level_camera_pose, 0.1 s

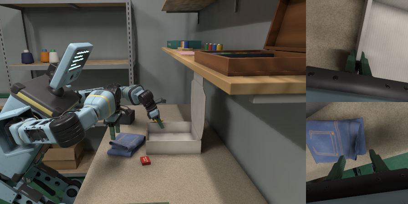R -192 447 1018, 1 100 10, -17 10 -98, 60. L 49 511 1273, 46 89 0, 0 -1 -100, 9. Base. Camera 561, 0 27 96, 100 1 0
R452612504501600510483510402060 L512628568546589500500499400009 B500500500

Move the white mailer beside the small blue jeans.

L512628568546589500500499400024
